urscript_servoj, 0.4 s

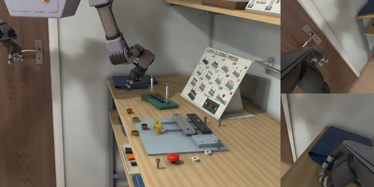R joints 11 13 78 47 -64 -24, 504 -259 28, -15 34 -93, 94 35 -2, 9, tips 14 28 125, 22 60 126, 5 44 65, -12 42 58, -28 39 53. L joints -34 33 137 11 -64 26, 320 340 175, 0 0 -100, -100 0 0, 96, tips 15 12 123, 26 -105 124, 5 -106 125, -16 -106 122, -40 -102 103. Torso joints 605. Base. Camera -1610 -765 589, 94 20 -27, 21 -98 1
servoj([0.1973, 0.2296, 1.3548, 0.8213, -1.1243, -0.4213]) # right
rq_move(231) # right
set_thumb([0.014, 0.028, 0.125]) # right
set_index([0.022, 0.060, 0.126]) # right
set_middle([0.005, 0.044, 0.065]) # right
set_ring([-0.012, 0.042, 0.058]) # right
set_little([-0.028, 0.039, 0.053]) # right
servoj([-0.5916, 0.5745, 2.3885, 0.1998, -1.1085, 0.4582]) # left
rq_move(0) # left
set_thumb([0.015, 0.012, 0.123]) # left
set_index([0.026, -0.105, 0.124]) # left
set_middle([0.005, -0.106, 0.125]) # left
set_ring([-0.016, -0.106, 0.122]) # left
set_little([-0.040, -0.102, 0.103]) # left
set_torso([0.605])
set_base([0.000, 0.000, 0.0000])

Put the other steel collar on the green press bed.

servoj([0.0579, 0.1322, 1.5362, 0.4498, -0.9509, -0.3111]) # right
rq_move(255) # right
set_thumb([0.017, 0.040, 0.122]) # right
set_index([0.021, 0.048, 0.122]) # right
set_middle([0.005, 0.045, 0.063]) # right
set_ring([-0.012, 0.043, 0.056]) # right
set_little([-0.027, 0.040, 0.051]) # right
servoj([-0.5939, 0.5752, 2.3887, 0.1981, -1.1066, 0.4594]) # left
set_base([0.000, 0.000, -0.0001])
